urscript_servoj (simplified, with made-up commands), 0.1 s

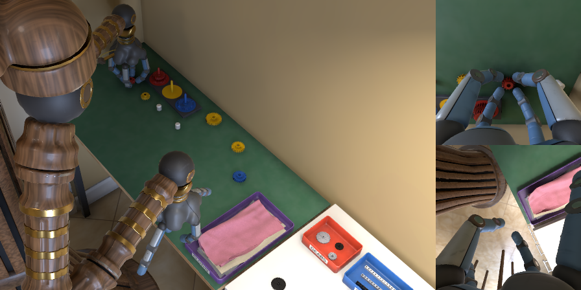R joints -53 -37 27 135 19 -99 91, 299 -213 974, -1 5 -100, 54 -84 -5, 28, tips 0 -24 179, 146 0 157, 0 24 179, -146 0 158. L joints 69 6 -26 80 3 -85 -71, 426 592 799, 0 0 -100, -88 47 0, 33, tips 0 26 179, 28 0 179, 0 -27 179, -29 0 179. Torso joints 623. Base. Camera 21 -1018 2297, 29 59 -75, 91 -41 3
right: servoj([-0.9256, -0.6510, 0.4789, 2.3515, 0.3348, -1.7323, 1.5948])
right: rq_move(218)
right: set_thumb([0.000, -0.024, 0.179])
right: set_index([0.146, 0.000, 0.157])
right: set_middle([0.000, 0.024, 0.179])
right: set_ring([-0.146, 0.000, 0.158])
left: servoj([1.2034, 0.1053, -0.4604, 1.3880, 0.0474, -1.4825, -1.2442])
left: rq_move(211)
left: set_thumb([0.000, 0.026, 0.179])
left: set_index([0.028, 0.000, 0.179])
left: set_middle([0.000, -0.027, 0.179])
left: set_ring([-0.029, 0.000, 0.179])
set_torso([0.623])
set_base([0.000, 0.000, 0.0000])

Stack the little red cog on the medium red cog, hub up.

right: set_index([0.146, 0.000, 0.158])
right: set_ring([-0.146, 0.000, 0.157])
left: servoj([1.2034, 0.1076, -0.4598, 1.3840, 0.0482, -1.4806, -1.2451])
left: rq_move(236)
left: set_thumb([0.000, 0.020, 0.179])
left: set_index([0.023, 0.000, 0.179])
left: set_middle([0.000, -0.021, 0.179])
left: set_ring([-0.023, 0.000, 0.179])
set_base([0.000, 0.000, 0.0002])
